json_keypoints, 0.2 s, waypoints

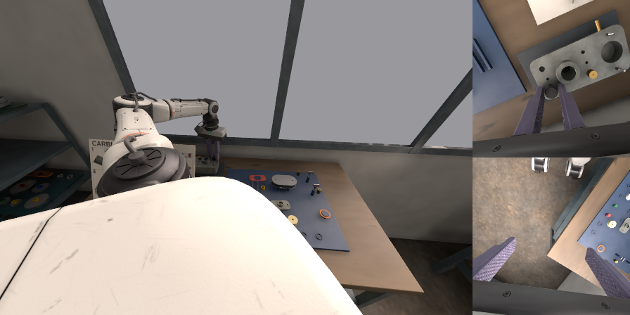R 441 5 423, 0 0 -100, 0 100 0, 128. L 216 725 87, 0 0 -100, -77 64 0, 26. Base. Head 70 38. Camera 100 81 585, 27 74 -61, 94 -34 0
{"right": {"points": [440.8, 4.6, 543.0, 440.8, -69.4, 423.0, 440.8, 78.6, 423.0]}, "left": {"points": [216.2, 725.0, 207.0, 198.2, 740.0, 87.1, 233.3, 710.5, 86.9]}, "base": [0.0, 0.0, 0.000], "head": [1.220, 0.662]}

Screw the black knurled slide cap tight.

{"right": {"points": [440.8, 4.6, 543.0, 440.7, -69.3, 423.0, 440.8, 78.7, 423.1]}, "left": {"points": [216.3, 724.8, 207.0, 208.2, 731.5, 87.1, 223.5, 718.6, 87.0]}, "head": [1.219, 0.662]}
